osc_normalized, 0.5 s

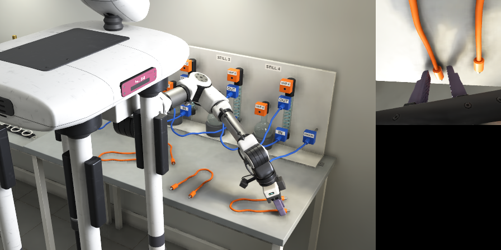R 502 -410 18, 19 -40 -90, 89 45 -1, 32. Base. Camera -819 -816 999, 77 46 -44, 51 -86 1

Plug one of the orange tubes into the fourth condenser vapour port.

[-0.002, 0.006, -0.025, -0.002, -0.005, 0.000, 1.00, 0.000, 0.000, 0.000]
